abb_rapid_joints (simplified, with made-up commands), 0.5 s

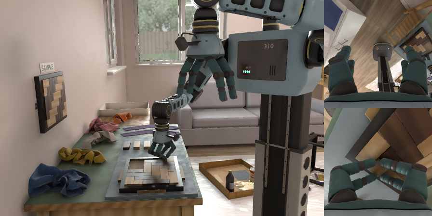R joints -21 44 -4 118 38 -88 16, 314 -331 33, 0 0 -100, 100 9 0, 6, tips 19 -11 109, 19 11 109, -19 12 109, -19 -11 109. L joints 104 19 -87 64 -82 102 -45, 560 109 396, 0 0 -100, 0 -100 0, 112, tips 19 66 131, 19 -66 131, -19 -66 131, -19 66 131. Torso joints 817. Camera 1074 537 491, -65 -74 -20, -75 66 -2
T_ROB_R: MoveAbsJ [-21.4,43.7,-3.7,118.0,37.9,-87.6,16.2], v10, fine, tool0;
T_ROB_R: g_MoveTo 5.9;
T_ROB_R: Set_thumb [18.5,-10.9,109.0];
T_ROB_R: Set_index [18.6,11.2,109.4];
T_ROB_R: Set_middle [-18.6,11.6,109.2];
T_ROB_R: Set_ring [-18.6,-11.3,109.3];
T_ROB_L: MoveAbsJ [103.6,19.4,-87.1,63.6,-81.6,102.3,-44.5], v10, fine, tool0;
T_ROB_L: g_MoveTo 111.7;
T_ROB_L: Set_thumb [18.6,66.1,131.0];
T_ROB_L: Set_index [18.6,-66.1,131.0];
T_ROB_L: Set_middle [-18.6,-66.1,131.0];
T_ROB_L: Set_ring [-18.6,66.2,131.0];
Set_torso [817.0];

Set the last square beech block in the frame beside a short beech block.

T_ROB_R: MoveAbsJ [-21.5,43.6,-3.8,117.8,37.8,-87.3,16.1], v10, fine, tool0;
T_ROB_R: g_MoveTo 8.2;
T_ROB_R: Set_thumb [18.5,-12.9,109.0];
T_ROB_R: Set_index [18.6,13.2,109.4];
T_ROB_R: Set_middle [-18.6,13.7,109.2];
T_ROB_R: Set_ring [-18.6,-13.3,109.3];
